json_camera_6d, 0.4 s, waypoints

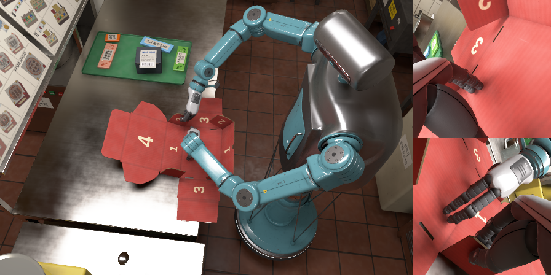R -93 -85 1473, -47 49 73, -6 81 -59, 0, tips 14 40 125, 21 53 126, 4 54 125. L -70 37 1460, -25 49 84, -14 84 -53, 96, tips 18 9 122, 21 -101 125, 4 -106 125. Base. Camera 2115, 4 -54 -84
{"right": {"position": [-0.093, -0.085, 1.473], "rotation": [0.879, 0.325, 0.349, -0.065, 0.806, -0.589], "gripper": 0.000, "thumb": [0.014, 0.040, 0.125], "index": [0.021, 0.053, 0.126], "middle": [0.004, 0.054, 0.125]}, "left": {"position": [-0.070, 0.037, 1.460], "rotation": [0.958, 0.249, 0.144, -0.138, 0.837, -0.529], "gripper": 0.096, "thumb": [0.018, 0.009, 0.122], "index": [0.021, -0.101, 0.125], "middle": [0.004, -0.106, 0.125]}, "base": [0.000, 0.000, 0.000]}

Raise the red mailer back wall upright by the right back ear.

{"right": {"position": [-0.047, -0.070, 1.492], "rotation": [0.831, 0.405, 0.382, -0.064, 0.751, -0.657], "gripper": 0.000, "thumb": [0.018, 0.058, 0.117], "index": [0.020, 0.042, 0.121], "middle": [0.005, 0.048, 0.122]}, "left": {"position": [-0.069, 0.049, 1.469], "rotation": [0.958, 0.253, 0.133, -0.139, 0.819, -0.557], "gripper": 0.083, "thumb": [0.017, 0.007, 0.122], "index": [0.023, -0.090, 0.128], "middle": [0.004, -0.106, 0.125]}, "base": [0.000, 0.000, 0.000]}
